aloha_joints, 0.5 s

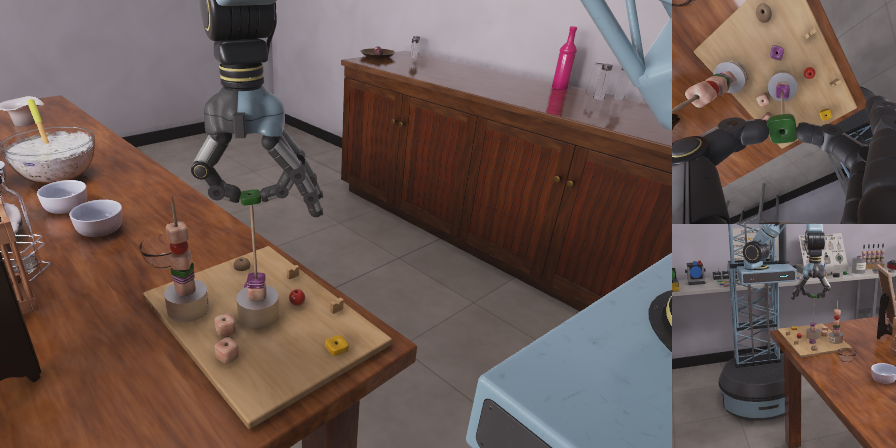R joints -54 38 -49 108 35 52 112, 655 184 242, -1 -1 -100, -56 -83 2, 28, tips 0 -28 158, 30 100 174, 0 23 160, -30 100 174. Torso joints 507. Camera 0 510 594, 70 -53 -48, -59 -81 2
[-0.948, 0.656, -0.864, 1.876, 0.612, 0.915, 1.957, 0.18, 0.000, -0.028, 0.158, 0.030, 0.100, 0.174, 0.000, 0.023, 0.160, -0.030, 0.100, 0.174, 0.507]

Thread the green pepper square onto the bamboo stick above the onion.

[-0.756, 0.745, -0.726, 1.788, 0.704, 1.088, 1.855, 0.09, 0.000, -0.025, 0.156, 0.030, 0.100, 0.174, 0.000, 0.019, 0.158, -0.030, 0.100, 0.174, 0.507]
